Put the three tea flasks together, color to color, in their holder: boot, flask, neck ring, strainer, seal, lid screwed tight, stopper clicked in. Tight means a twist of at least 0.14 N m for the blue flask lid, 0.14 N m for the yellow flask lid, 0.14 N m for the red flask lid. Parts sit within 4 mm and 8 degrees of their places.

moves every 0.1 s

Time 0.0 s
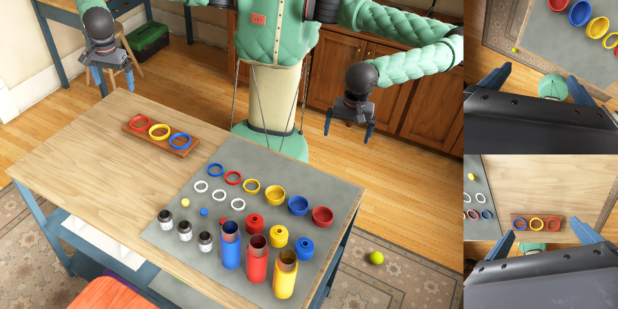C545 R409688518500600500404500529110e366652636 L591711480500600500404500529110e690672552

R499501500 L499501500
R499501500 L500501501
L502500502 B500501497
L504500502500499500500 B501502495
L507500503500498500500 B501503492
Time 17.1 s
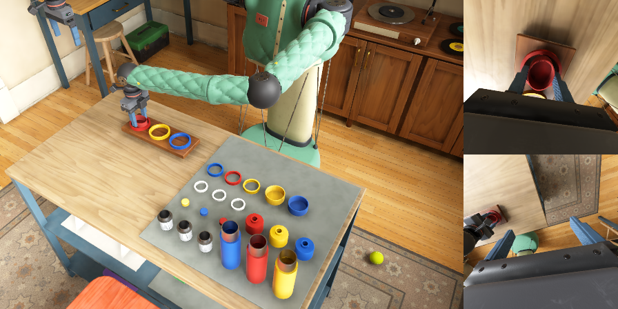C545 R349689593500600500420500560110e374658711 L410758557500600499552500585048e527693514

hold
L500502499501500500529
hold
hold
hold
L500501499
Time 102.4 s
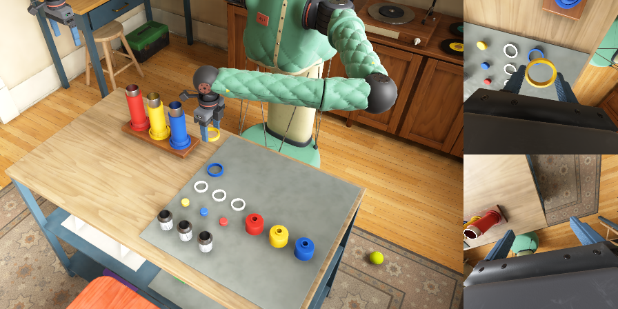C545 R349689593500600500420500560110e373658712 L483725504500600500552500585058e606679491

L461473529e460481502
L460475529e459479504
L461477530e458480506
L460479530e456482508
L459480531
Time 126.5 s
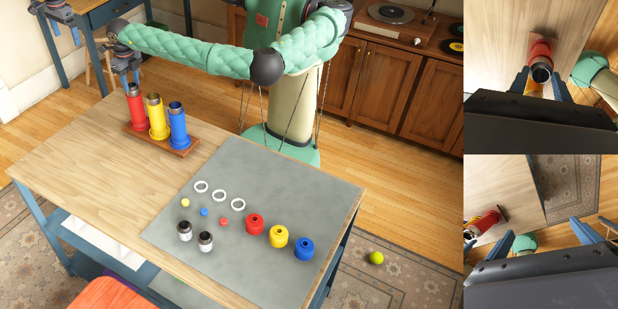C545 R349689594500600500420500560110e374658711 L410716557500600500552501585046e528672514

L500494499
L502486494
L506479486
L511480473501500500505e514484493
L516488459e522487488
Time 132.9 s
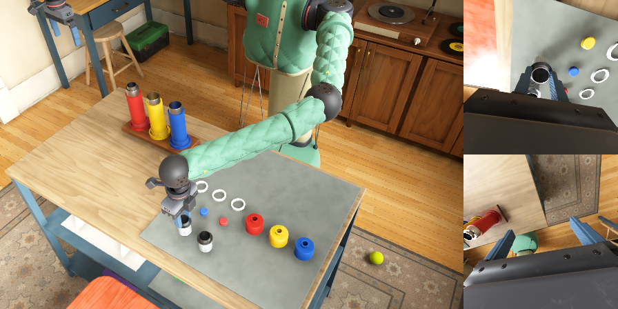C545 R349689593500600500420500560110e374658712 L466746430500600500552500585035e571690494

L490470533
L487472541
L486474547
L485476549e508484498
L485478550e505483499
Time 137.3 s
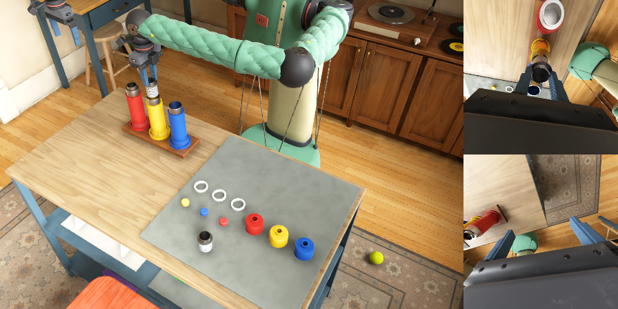C545 R349689594500600500420500560110e374658711 L431703544500600500552500585035e549666504

L500510498
L501517498
L501523499
L500525499
L500525498
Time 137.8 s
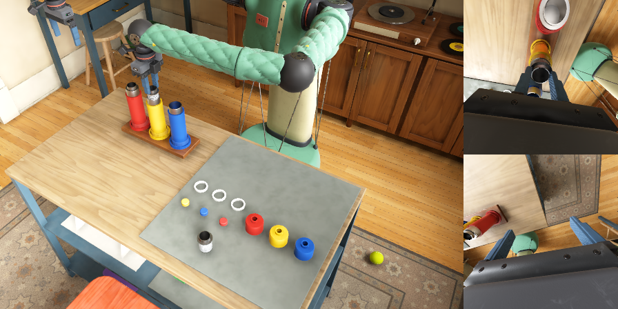C545 R349689593500600500420500560110e374658711 L431712544500600500552500585035e549669503

L500520498
L500513499
L500506499
hold
hold
hold
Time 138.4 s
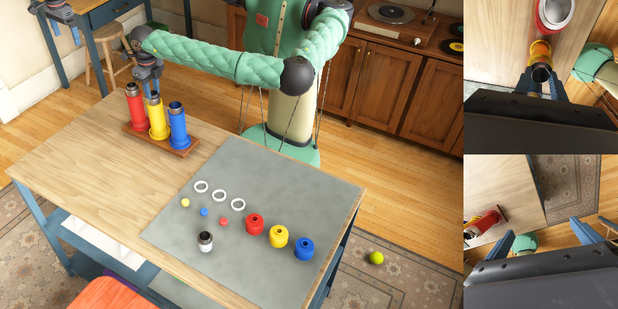C545 R349689594500600500420500560110e374658711 L431716544500600500552500585035e549672502

L500503498500500499511
hold
L500503499500500500500
hold
hold
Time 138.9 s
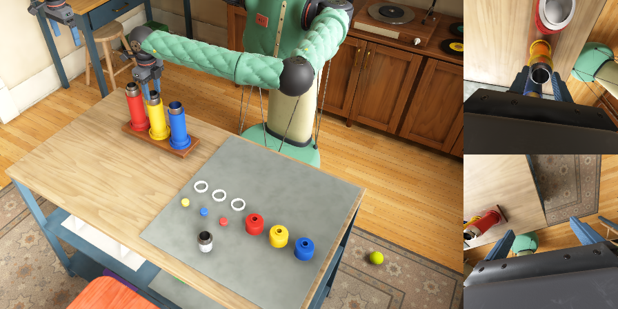C545 R349689593500600500420500560110e374658711 L431717544500600500552500585046e549673502

hold
L500498498
L500492498
L502485493e502486501
L506479484e508482499
L512480470500500500505e517485495
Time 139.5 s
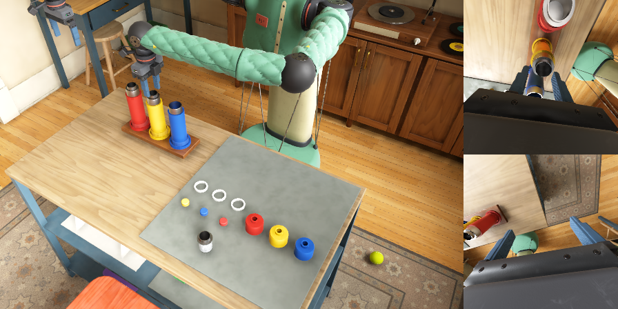C545 R349689594500600500420500560110e374658711 L432710542500600500552500585046e551669502

L517489457e525493491
L520499447e529499489
L520508444e530503489
L521514444e528504490
L520516447e528505491
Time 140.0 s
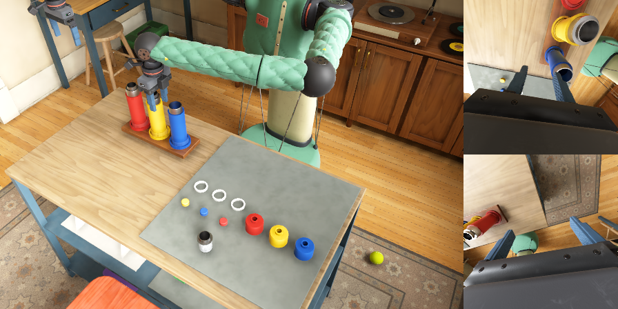C545 R349689593500600500420500560110e374658711 L442710517500600500552500585051e565670497

L520515447e526504492
L521515445e525504493
L521515445e526506493
L521516445e523506494
L521515445e522504495
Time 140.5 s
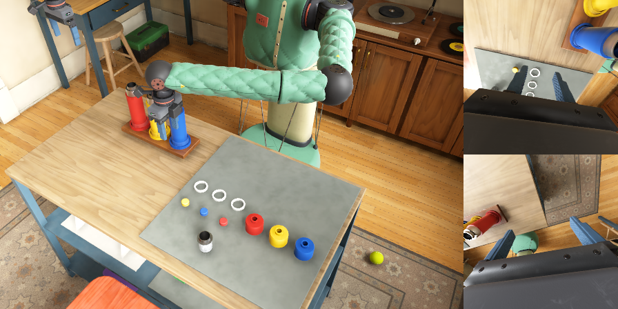C545 R349688593500600500420500560110e374658712 L453716489500600500552500585051e577674494

L521516445e520505496
L520514446e519502497
L520515445
L521515445
L520515446
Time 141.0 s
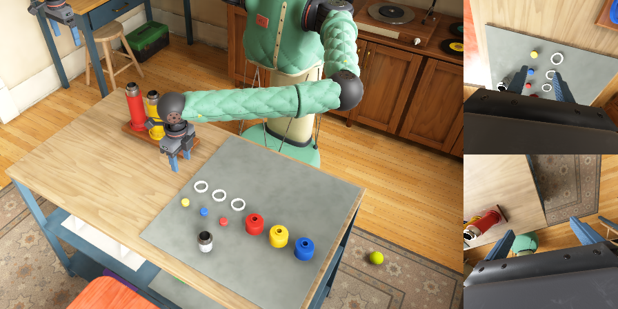C545 R349689594500600500420500560110e374659712 L465723462500600500552500585051e585679492

L521517445e510502498
L520518445
L520518445
L520520448
L518521452
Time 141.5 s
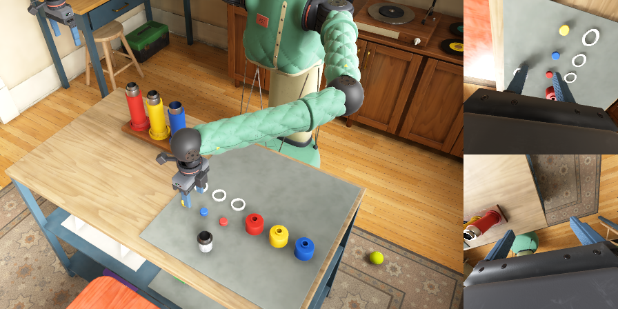C545 R349689594500600500420500560110e374659712 L476731434500600501552500585051e585683492

L515522458e499504500
L511520467e499503500
L508517476e501502500
L506517484
L503515489
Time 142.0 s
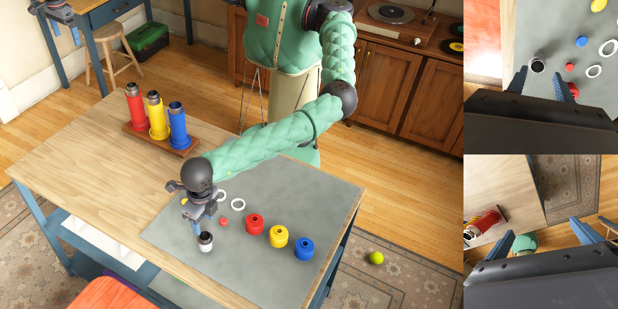C545 R349689594500600500420500560110e374659712 L482740419500600500552500585051e581687492

L502513493
L501511495
L500508497
L500507499
L500506499
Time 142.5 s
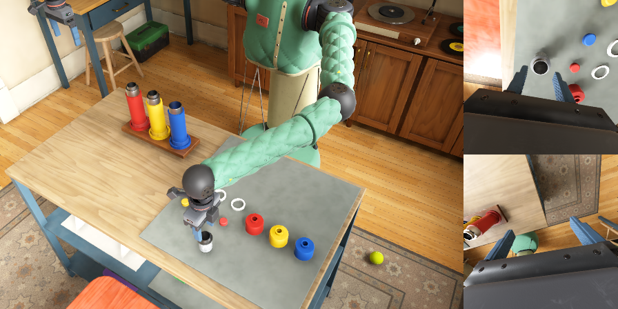C545 R349689593500600500420500560110e374659712 L483745417500600500552500585051e581689492

hold
L499504498
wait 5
L500503498
hold
hold
L500503499
hold
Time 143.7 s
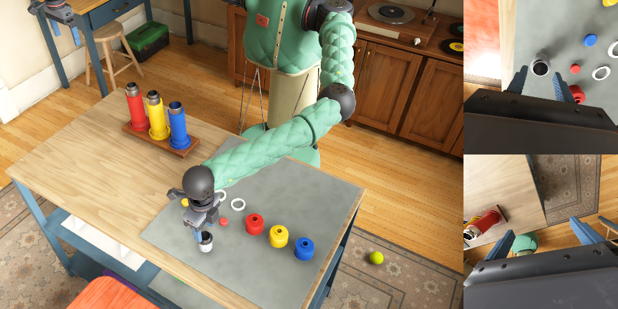C545 R349689593500600500420500560110e374659712 L483746418500600500552500585051e581689492

hold
L500505498
L499508498
L499514499
L499517499
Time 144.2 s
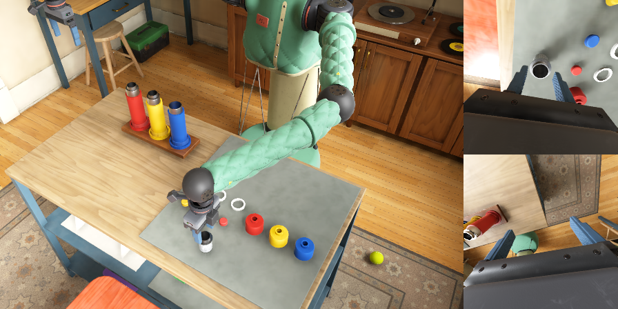C545 R349689594500600500420500560110e374659712 L482749418500600500552500585051e581691492

L500516499
L500510498
L500506498
hold
L500503499500500500473
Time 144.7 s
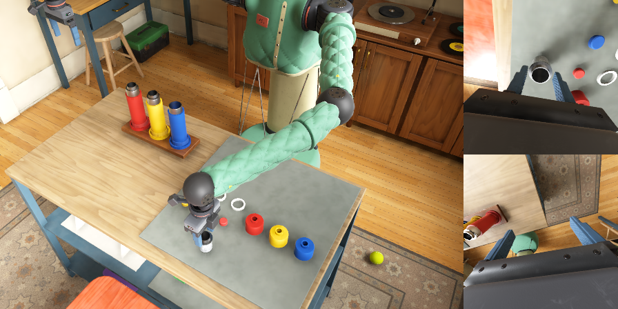C545 R349689594500600500420500560110e374659712 L482752418500600500552500585051e581693493

hold
L500503498
hold
L500502498
L500497499
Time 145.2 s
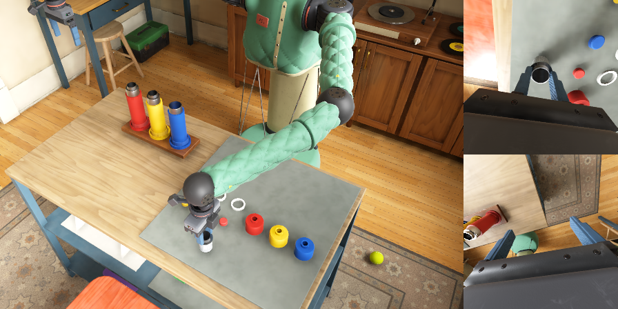C545 R349689593500600500420500560110e374659712 L482752418500600500552500585035e581693493

L499490501e509489498
L497481508e511483497
L495474518e516481496
L492471531e522481497
L490471541
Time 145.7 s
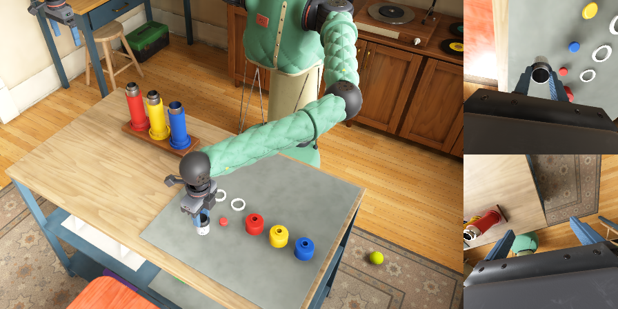C545 R349689594500600500420500560110e374659712 L480739428500600499552501585035e585687492

L488472546
L488475548
L487477549
L487477550e511483500
L487478549
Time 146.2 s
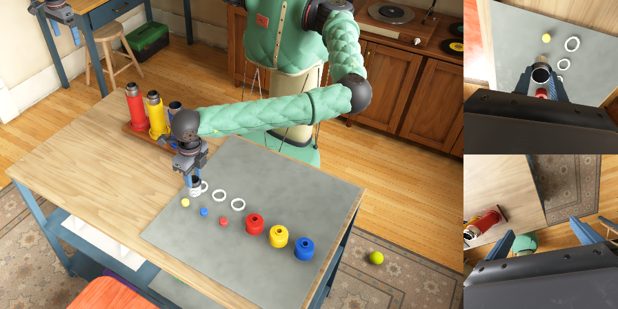C545 R349689593500600500420500560110e374659712 L473726453500600499552501585035e591680491

L487477550
L487478550
L488478549e500484501
L487476550e498481502
L487476549
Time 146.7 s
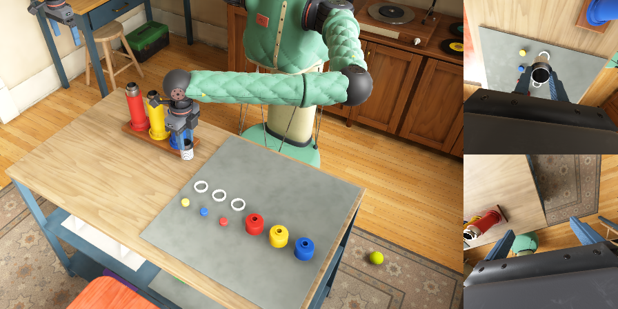C545 R349689593500600500420500560110e374658712 L466712480500600499552501585035e590673492

L487478549
L487477548
L488476548
L488476549e486480505
L488478550e484479506
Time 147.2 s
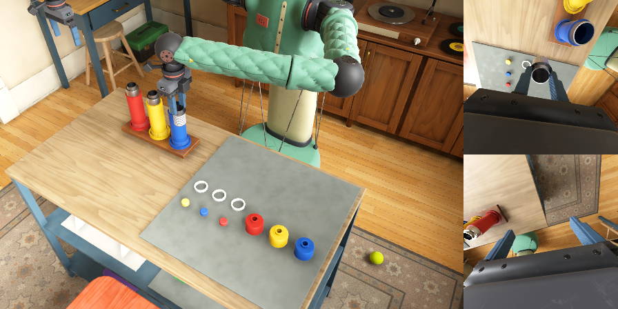C545 R349689593500600500420500560110e374658711 L459699506500600499552501585035e583667494

L487481550e482483506
L488489547e481487506
L489496542e482489506
L491505532
L494511523
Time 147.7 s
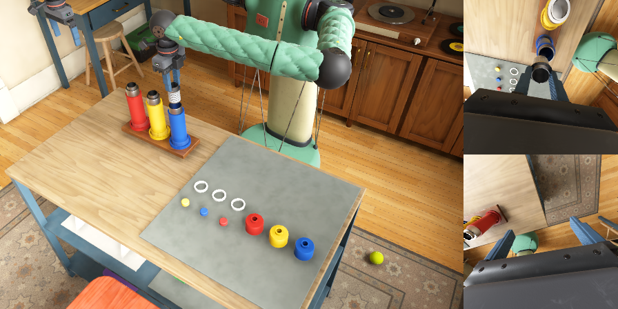C545 R349689594500600500420500560110e374658711 L453696528500600499552500585035e573662496

L497514513
L498513507
L499511503
L499509500
L500507498
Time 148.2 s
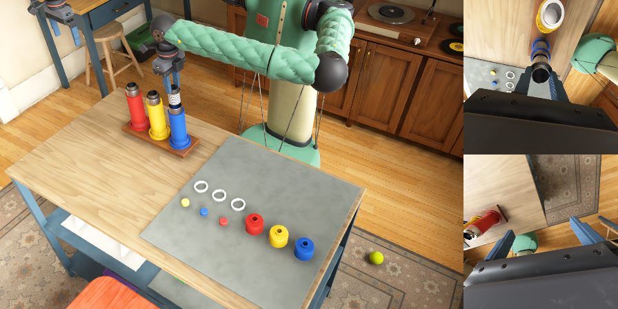C545 R349689594500600500420500560110e374658711 L452701531500600500552500585035e571665496

L500506498
L500505498
L500504499
hold
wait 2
L500503498
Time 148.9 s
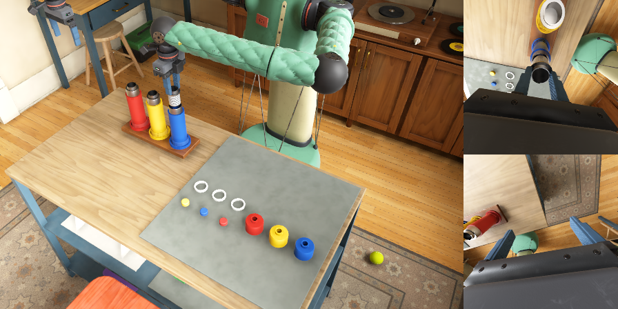C545 R349689594500600500420500560110e374658711 L453702531500600500552500585035e571666496

L500504498
L500507498
L500510498
L501516498
L501522498e502503499
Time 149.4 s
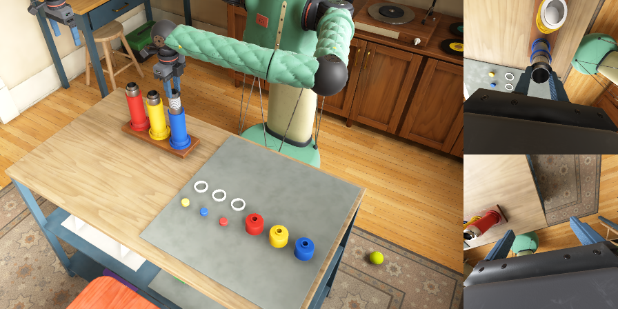C545 R349689594500600500420500560110e374658711 L452705531500600500552500585035e572668496

L500526499
L500525499
L500520499
L500513498
L500507499
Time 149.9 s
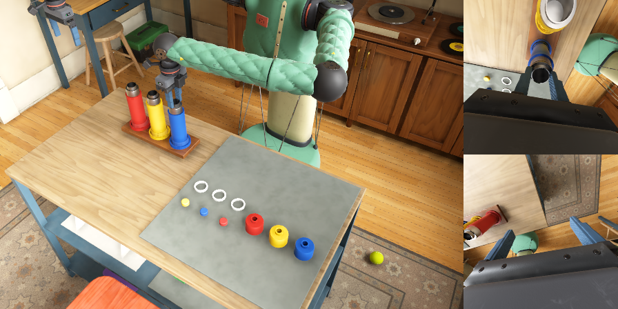C545 R349689593500600500420500560110e374658711 L453716531500600500552500585035e572672495

L500503499
hold
hold
L500503498500500500511
hold
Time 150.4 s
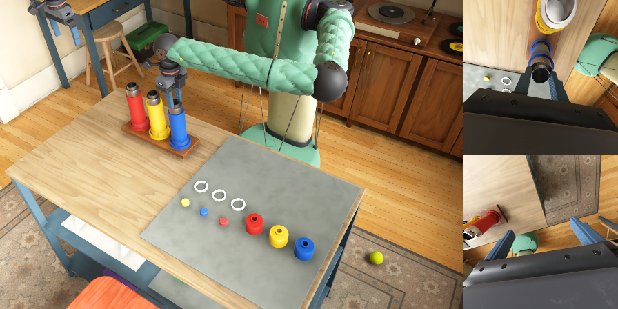C545 R349689593500600500420500560110e374658711 L453716531500600500552500585041e572672495

hold
hold
L500500499
L500496499
L501490498
L505484492
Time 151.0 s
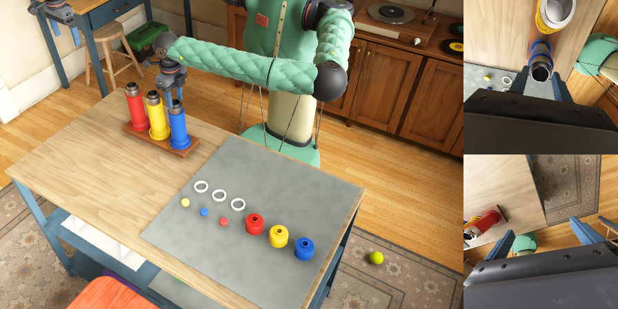C545 R349689593500600500420500560110e374658711 L453714531500600500552500585046e572672495

L511482484501500500516
L518493472e523492496
L522508462
L522522457
L519532456
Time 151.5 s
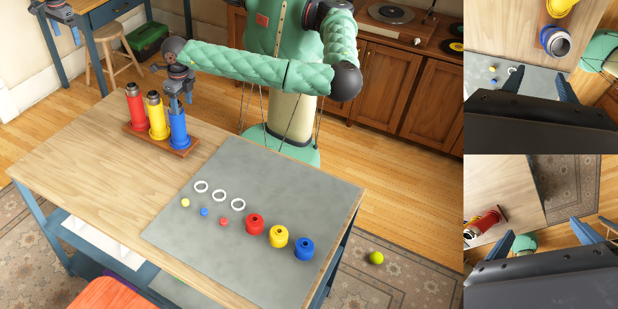C545 R349688593500600500420500560110e374658711 L462713517500600500552500585062e584672493

L515538459
L512541460e522515496
L511542461e520514497
L511542462e516512498
L512542461
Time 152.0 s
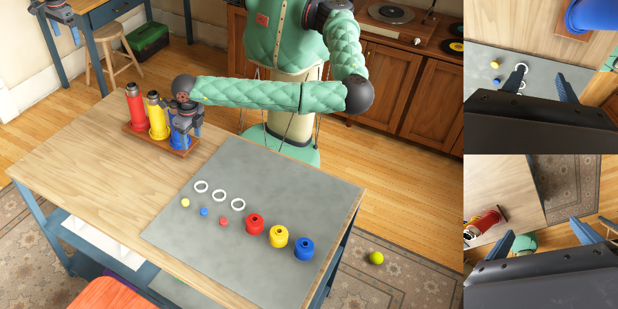C545 R349689594500600500420500560110e374658712 L469734496500600501552499585062e593682491

L511541462
L511541463
L511540466
L508535475
L506530484e508508500
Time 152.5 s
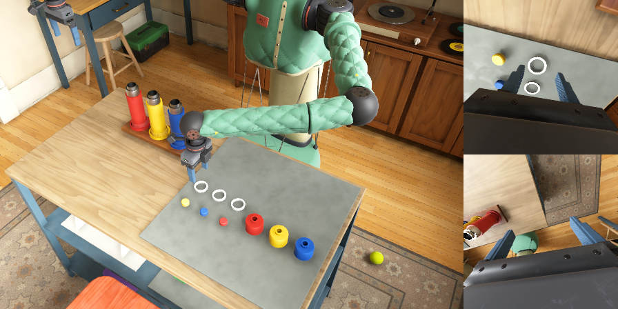C545 R349689593500600500420500560110e374658712 L475753479500600501552499585062e598692491

L503521492e507503500
L501515496e506501500
L500509498e505500500
L500506498
L500503499
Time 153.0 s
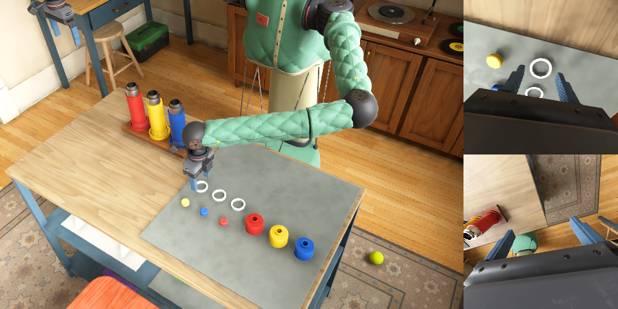C545 R349689594500600500420500560110e374658712 L475760477500600500552500585062e598694491

hold
hold
hold
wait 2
L500506498
L500510498
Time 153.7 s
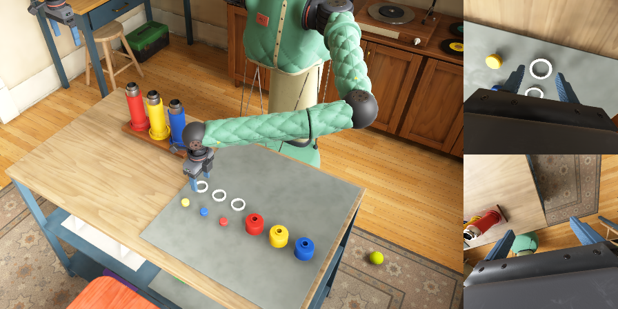C545 R349689594500600500420500560110e374658712 L475761477500600500552500585062e598695491

L500514499
L500514499
L500512499
L500508499
hold
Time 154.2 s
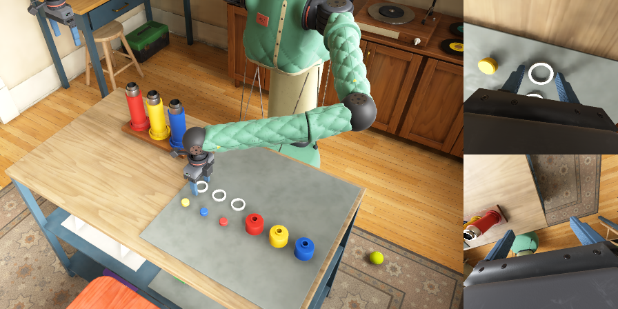C545 R349689593500600500420500560110e374658712 L475765477500600500552500585062e598697491

hold
L500502499500500500460
L500502499500500500460
L500502499500500500467
hold
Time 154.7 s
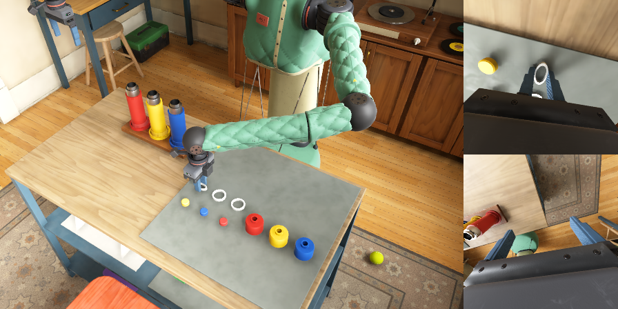C545 R349689594500600500420500560110e374658712 L475765478500600500552500585024e598697491

hold
hold
L500499499500500500496
L500494499
L497486502
L491477507e497484499
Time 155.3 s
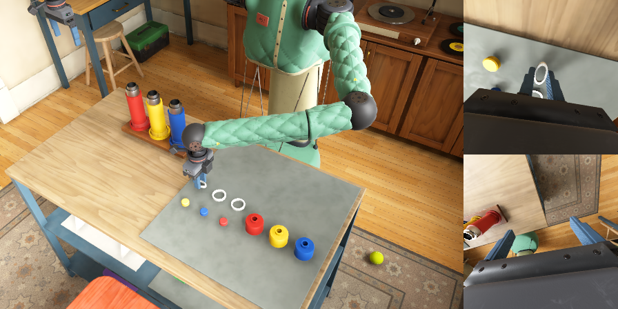C545 R349689593500600500420500560110e374658712 L475761478500600500552500585024e598696491

L484469514e490480500
Re501501507 L477464521e484479500
L473463526e479478501
L472468528e476483502
Re502496507 L469464529e473479504
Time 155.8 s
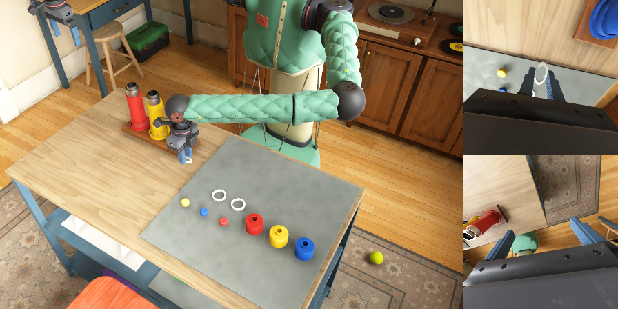C545 R348688593500600500420500560110e374658712 L461742491500600500552500585024e588687491

L470468531e471479505
L471470532
L469468533
L469470533
L470473533e469481509
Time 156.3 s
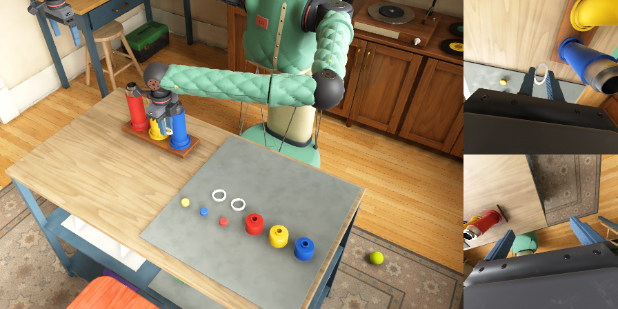C545 R349689594500600500420500560110e374659711 L445725508500600500552500585024e571679495

L469473535e467478511
L469473536e465477513
L469476537
L470477537
L470479539
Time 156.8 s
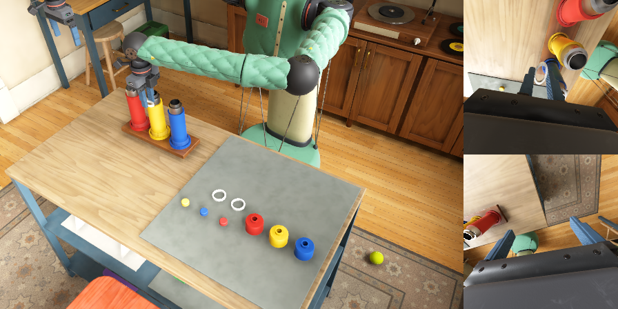C545 R348689594500600500420500560110e374658712 L429711528500600500552500585024e553671501

L470480540e465482519
L471484540e465484520
L471489543e464486522
L474496538e469491520
L479502533e472494518
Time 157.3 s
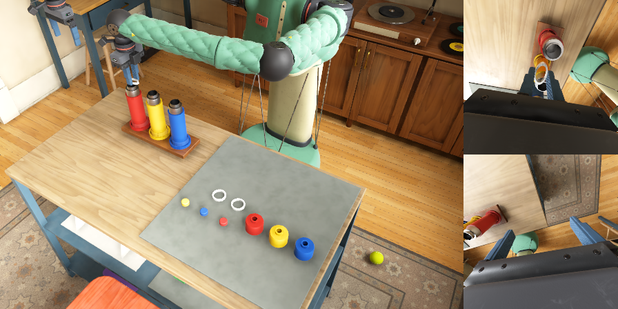C545 R349689594500600500420500560110e374658711 L415704548500600500552500585024e534665511

L485508524e480498513
L490512517
L494513510
L497512506
L498511502
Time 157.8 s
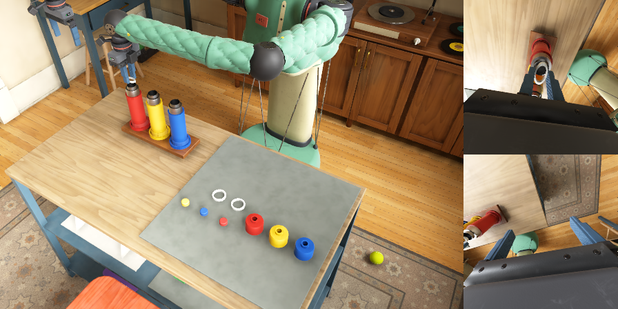C545 R349689593500600500420500560110e374657711 L410709557500600500552500585024e528667515

L499509500
L500508498
L501506498
L501505498
L500503499
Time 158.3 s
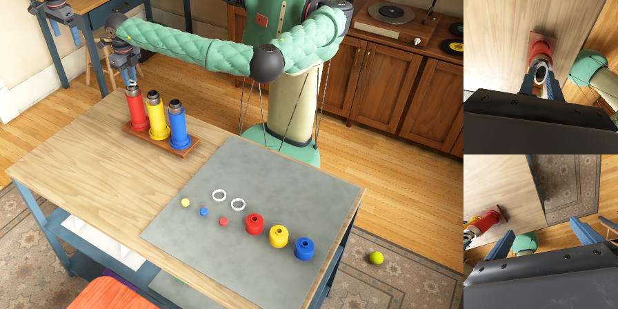C545 R349689594500600500420500560110e374657711 L410712557500600500552500585024e528669515

hold
hold
L500502498
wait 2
L501502498
L501504498
L501505498
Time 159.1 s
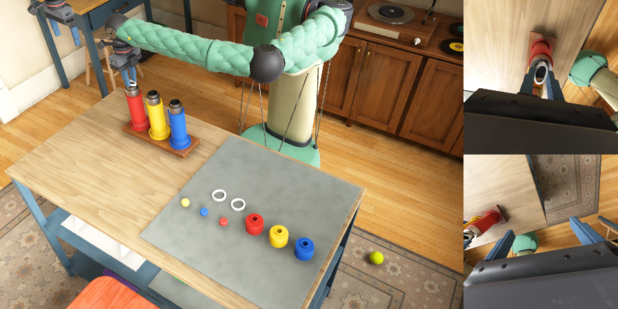C545 R349689594500600500420500560110e374657711 L410713557500600500552500585024e528670514

L500505499500500500530
L500504499
hold
hold
hold
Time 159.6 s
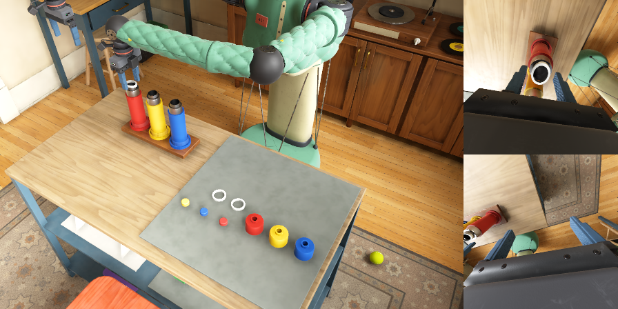C545 R349689594500600500420500560110e374657711 L410714557500600500552500585054e528670514

hold
hold
hold
L500502498
L500503498
